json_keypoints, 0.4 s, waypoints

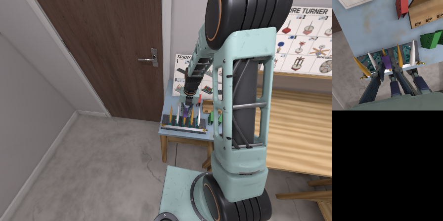R 450 115 109, -1 -1 -100, 5 -100 1, 20. Base. Camera -8 149 741, 57 11 -81, 19 -98 0
{"arm": {"points": [450.2, 115.7, 228.7, 448.6, 134.7, 108.5, 450.4, 94.3, 108.9]}, "base": [0.0, 0.0, 0.000]}

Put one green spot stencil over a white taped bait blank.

{"arm": {"points": [450.2, 115.7, 228.9, 448.4, 139.8, 108.7, 450.7, 89.2, 109.2]}, "base": [0.0, -0.1, 0.000]}
